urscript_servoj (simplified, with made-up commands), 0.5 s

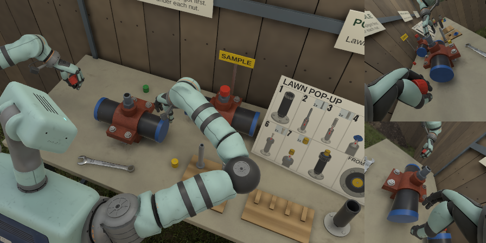R joints 98 77 -66 111 123 -67 16, 522 -141 157, 0 0 -100, 50 86 0, 50, tips 12 8 104, 20 71 105, 6 71 105. L joints 82 84 -56 101 143 -72 -5, 529 232 137, -13 -14 -98, -51 86 -5, 0, tips 11 -33 102, 20 -46 104, 4 -41 102. Torso joints 147. Base. Camera -129 -495 1018, 58 26 -77, 40 -92 -1
right: servoj([1.7168, 1.3384, -1.1556, 1.9378, 2.1483, -1.1762, 0.2798])
right: rq_move(96)
right: set_thumb([0.012, 0.008, 0.104])
right: set_index([0.020, 0.071, 0.105])
right: set_middle([0.006, 0.071, 0.105])
left: servoj([1.4328, 1.4733, -0.9811, 1.7547, 2.5021, -1.2652, -0.0856])
left: rq_move(255)
left: set_thumb([0.011, -0.033, 0.102])
left: set_index([0.020, -0.046, 0.104])
left: set_middle([0.004, -0.041, 0.102])
set_torso([0.147])
set_base([0.000, 0.000, 0.0000])

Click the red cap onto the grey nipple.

right: servoj([1.7183, 1.3389, -1.1554, 1.9382, 2.1490, -1.1775, 0.2808])
right: set_thumb([0.012, 0.007, 0.104])
right: set_index([0.020, 0.070, 0.105])
left: servoj([1.3105, 1.4417, -1.0326, 1.7768, 2.3941, -1.0963, -0.2109])
left: set_thumb([0.012, -0.043, 0.099])
left: set_index([0.018, -0.041, 0.103])
set_base([0.000, 0.000, -0.0001])
